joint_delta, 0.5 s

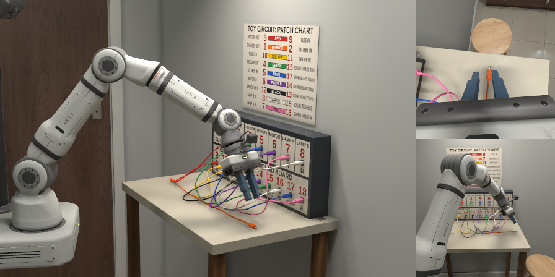R joints 10 31 92 -34 42 71, 681 -188 94, 26 -42 -87, -85 -53 0, 22. Torso joints 359. Base. Camera 327 -1771 592, 14 97 -20, 99 -14 1

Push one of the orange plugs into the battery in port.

R497538484465532617500 B500500500
